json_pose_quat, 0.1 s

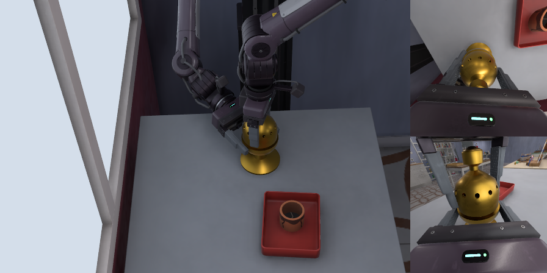R 392 -37 926, 77 62 -17, 62 -78 0, 89. L 394 -35 967, 0 0 -100, 95 -33 0, 84. Camera 1510 -74 2175, -67 -6 -74, -1 100 -7
{"right": {"position": [0.392, -0.037, 0.926], "rotation": [0.214, -0.723, -0.252, -0.607], "gripper": 0.089}, "left": {"position": [0.394, -0.035, 0.967], "rotation": [0.000, -0.814, -0.580, 0.000], "gripper": 0.084}}

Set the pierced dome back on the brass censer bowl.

{"right": {"rotation": [0.215, -0.722, -0.253, -0.607], "gripper": 0.079}, "left": {"position": [0.393, -0.036, 0.966], "rotation": [0.000, -0.929, -0.369, 0.000], "gripper": 0.072}}
